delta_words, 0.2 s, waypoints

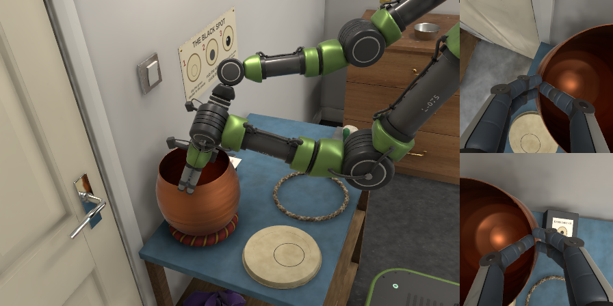R -135 717 1056, -35 90 25, 25 -16 96, 0, tips 0 -10 143, 12 2 144, -12 3 143. L -171 718 857, -42 90 -10, 11 16 98, 0, tips 0 12 143, 12 0 144, -12 -1 144. Base. Camera 1684, -5 58 81, 100 8 0

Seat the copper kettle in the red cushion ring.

R left 1 near 1 tipleft 1 open 3t500496500i500504500m500504501 L near 1 tipaway 0 open 3t500505501i500496500m500495500 B501501500
